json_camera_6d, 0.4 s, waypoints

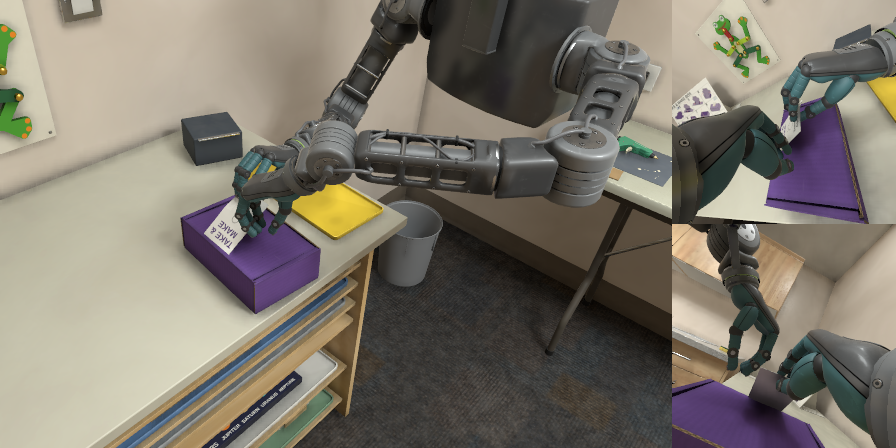R -155 -47 1046, -48 84 -23, -36 -44 -82, 0, tips 15 42 123, 21 53 124, 4 55 123, -12 54 121. L -122 2 998, -13 77 63, 93 31 -19, 8, tips 15 -35 125, 21 -58 125, 4 -58 125, -12 -59 122. Base. Camera 1577, 8 -79 -61
{"right": {"position": [-0.155, -0.047, 1.046], "rotation": [0.799, 0.313, -0.514, -0.361, -0.435, -0.825], "gripper": 0.000, "thumb": [0.015, 0.042, 0.123], "index": [0.021, 0.053, 0.124], "middle": [0.004, 0.055, 0.123], "ring": [-0.012, 0.054, 0.121]}, "left": {"position": [-0.122, 0.002, 0.998], "rotation": [0.346, -0.562, 0.751, 0.929, 0.314, -0.193], "gripper": 0.008, "thumb": [0.015, -0.035, 0.125], "index": [0.021, -0.058, 0.125], "middle": [0.004, -0.058, 0.125], "ring": [-0.012, -0.059, 0.122]}, "base": [0.000, 0.000, 0.000]}

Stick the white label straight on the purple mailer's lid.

{"right": {"position": [-0.144, -0.031, 1.074], "rotation": [0.804, 0.320, -0.502, -0.296, -0.517, -0.803], "gripper": 0.000, "thumb": [0.016, 0.049, 0.121], "index": [0.020, 0.049, 0.123], "middle": [0.004, 0.053, 0.123], "ring": [-0.012, 0.053, 0.120]}, "left": {"position": [-0.137, -0.001, 1.005], "rotation": [0.434, -0.535, 0.725, 0.893, 0.364, -0.265], "gripper": 0.008, "thumb": [0.015, -0.035, 0.125], "index": [0.021, -0.058, 0.125], "middle": [0.004, -0.058, 0.125], "ring": [-0.013, -0.059, 0.122]}, "base": [0.000, 0.000, 0.000]}
